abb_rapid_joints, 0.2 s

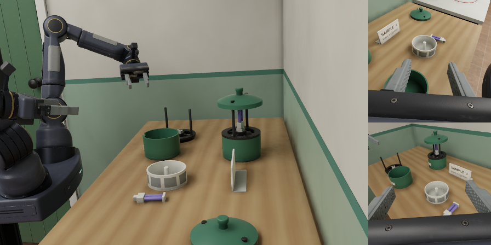R joints 37 -22 -24 119 54 89 65, 284 -323 316, 73 64 -24, 66 -75 -2, 110. L joints 23 4 6 106 48 75 71, 416 173 275, 23 -88 -42, -96 -27 3, 56. Torso joints 434. Camera 617 -1289 526, -3 96 -27, 100 0 -8
T_ROB_R: MoveAbsJ [36.9,-22.2,-24.0,119.4,54.2,89.0,65.1], vmax, fine, tool0;
T_ROB_R: g_MoveTo 110.0;
T_ROB_L: MoveAbsJ [23.2,4.3,6.2,106.0,47.9,74.6,71.0], vmax, fine, tool0;
T_ROB_L: g_MoveTo 56.1;
Set_torso [434.5];

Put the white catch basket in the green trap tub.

T_ROB_L: MoveAbsJ [17.1,7.3,10.0,107.9,44.0,62.9,75.6], vmax, fine, tool0;
